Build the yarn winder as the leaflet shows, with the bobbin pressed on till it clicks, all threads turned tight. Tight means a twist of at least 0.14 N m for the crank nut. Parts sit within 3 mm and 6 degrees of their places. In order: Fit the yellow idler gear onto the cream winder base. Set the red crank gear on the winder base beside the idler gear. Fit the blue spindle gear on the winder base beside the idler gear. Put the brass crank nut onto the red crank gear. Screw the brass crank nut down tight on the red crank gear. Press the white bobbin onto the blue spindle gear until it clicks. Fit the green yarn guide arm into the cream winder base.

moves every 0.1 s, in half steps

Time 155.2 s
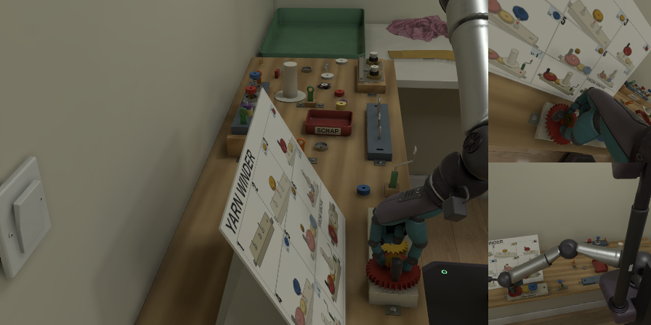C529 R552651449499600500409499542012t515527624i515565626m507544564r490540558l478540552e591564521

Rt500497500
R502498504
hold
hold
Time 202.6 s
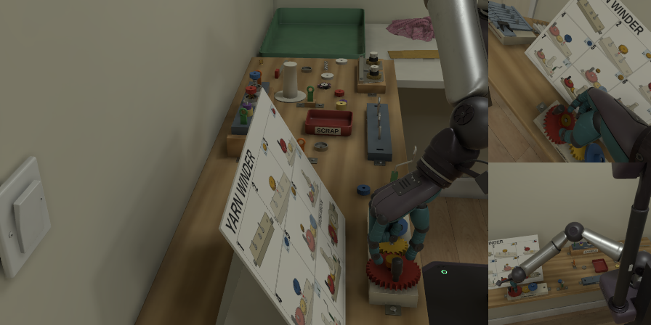C529 R552647449500600499401500484022t515521625i515573625m506543574r490540566l478539559e580548532

R502448501
R502458504
R502474504
R503486502
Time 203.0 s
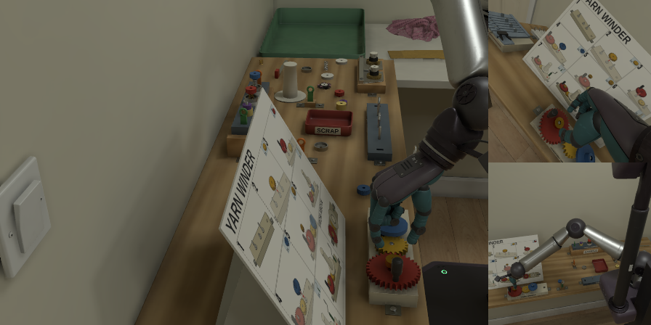C529 R552640449500600499401500484022t515521625i515573625m506543574r490540566l478539559e580544534

hold
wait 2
Ri500501500
Rt500496500i501506501m500500505
Rt500485502i502516502m499506524
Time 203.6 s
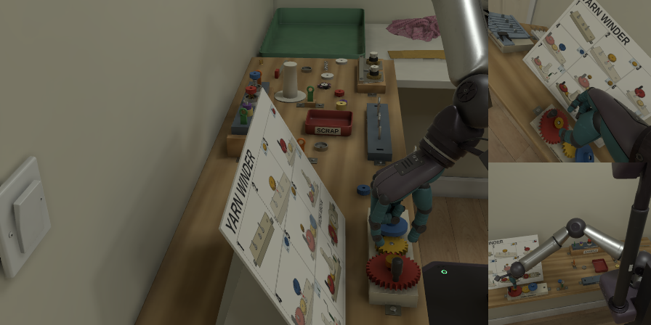C529 R552639449500600499401500484023t515521625i515574626m506543575r490540566l478539559e580544534

Rt500474500i505525500m498530544
Rt500472498i506526498m500554544
Rt501480497i507517497m501554527
Ri504508498m502537507
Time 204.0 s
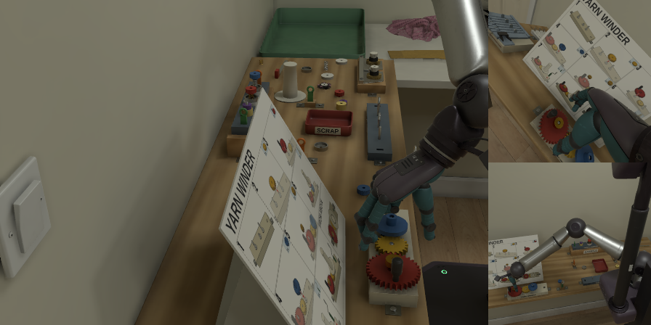C529 R552639449500600499401500484090t515491624i522603625m505590626r490540566l478539559e580544534

Rt500497499m501516499
hold
R500496507t500506501i500491501m500493499
R499492525t500516501i500484501m500488500
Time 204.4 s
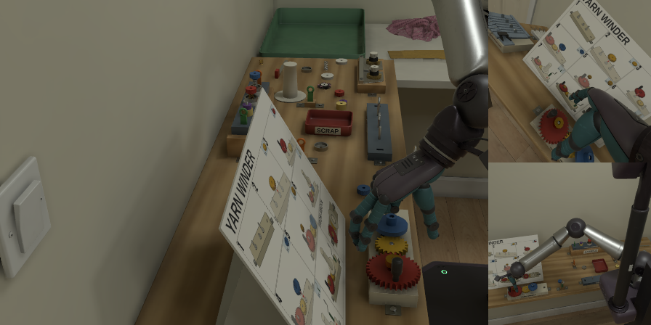C529 R552639449500600499401500484096t515489623i523603625m506604625r490540566l478539559e580544534

R495486551t500516501m500487500
R489484584t500512500i500488500m500487500
R484484612t500512500i500488500m500488500
R482488630t500507500i500495500m500488500
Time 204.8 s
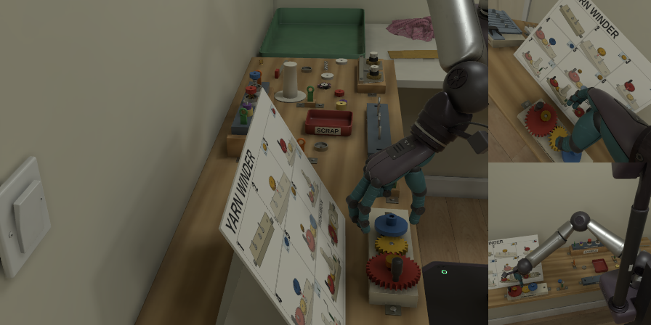C529 R550637461500600499401500484064t515507624i523585625m506587625r490540566l478539559e577536542

R483488637t500506500i500495500m500495500
R482492641503500499500t499500500i500499500m501500500
R482492641t500507500i500495500m500499500r500500499
R482492641t500503500i500498500m500498500r500500501
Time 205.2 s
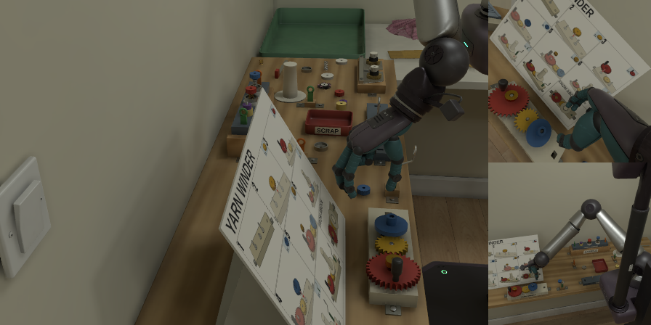C529 R546636484500600500401500484054t515512624i523580625m506582625r490540566l478539559e574525557

R482492641t501509499i500495499m500495499r500500499l501500499
R482492641500498500500t500499500i500501500m500499500r500500501l501500500
R482492641
R483492640m500501501
